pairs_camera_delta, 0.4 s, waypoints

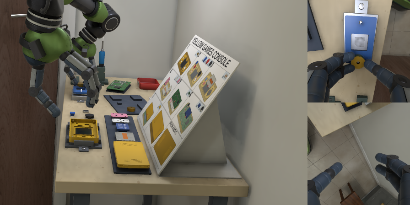R -149 2 922, 36 90 25, 91 -29 -30, 59, tips 0 -38 145, 12 38 147, -12 38 147. L -247 -70 1710, -9 96 26, -99 -6 -13, 15, tips 0 18 144, 12 -16 146, -12 -13 145. Base. Camera 443, 9 -96 -26

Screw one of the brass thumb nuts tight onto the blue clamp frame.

R: position x=+0 y=+0 z=+0 grip=+1 thumb thumb_x=+0 thumb_y=+0 thumb_z=+0 index index_x=+0 index_y=+1 index_z=+0 middle middle_x=+0 middle_y=+1 middle_z=+0 | L: position x=+0 y=+1 z=-2 rotation rx=+3.7 ry=-39.8 rz=-10.2 grip=+5 thumb thumb_x=+0 thumb_y=+3 thumb_z=+0 index index_x=+0 index_y=-2 index_z=+0 middle middle_x=+0 middle_y=-1 middle_z=+0 | base forward=+0 left=+0 turn_left=+0.0
